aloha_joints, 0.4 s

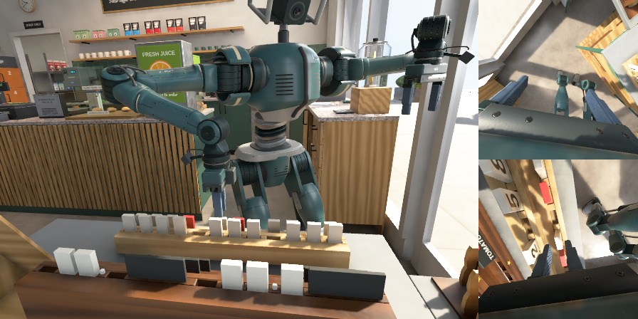R joints 83 92 -112 133 -110 69 -11, 270 -355 91, 0 0 -100, -83 56 0, 26. L joints 97 60 -79 121 -78 103 -118, 374 238 306, 0 0 -100, 0 -100 0, 110. Torso joints 405. Base. Camera 839 -545 414, -87 38 -30, 42 91 -5
[1.695, 1.046, -1.382, 2.104, -1.363, 1.792, -2.054, 1.00, 1.453, 1.597, -1.951, 2.320, -1.923, 1.210, -0.189, 0.23, 0.405, 0.000, 0.000, 0.000]

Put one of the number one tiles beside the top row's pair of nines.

[1.695, 1.046, -1.382, 2.104, -1.363, 1.792, -2.055, 1.00, 1.435, 1.584, -1.962, 2.308, -1.941, 1.186, -0.180, 0.23, 0.405, 0.000, 0.000, 0.000]
